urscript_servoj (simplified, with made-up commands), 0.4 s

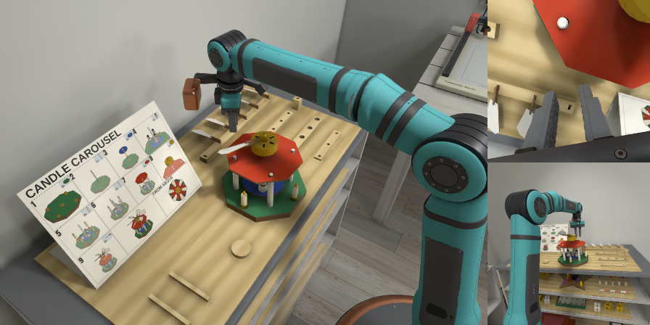R joints 16 11 85 -1 86 -41, 742 -196 176, -3 -1 -100, -43 90 0, 24. Base. Camera 323 521 834, 34 -63 -70, -88 -48 0
servoj([0.2743, 0.1983, 1.4749, -0.0203, 1.4940, -0.7143])
rq_move(200)
set_base([0.000, 0.000, 0.0000])

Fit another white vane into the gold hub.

servoj([0.3078, 0.3817, 1.3727, -0.0152, 1.4223, -0.2603])
set_base([0.000, 0.000, 0.0001])
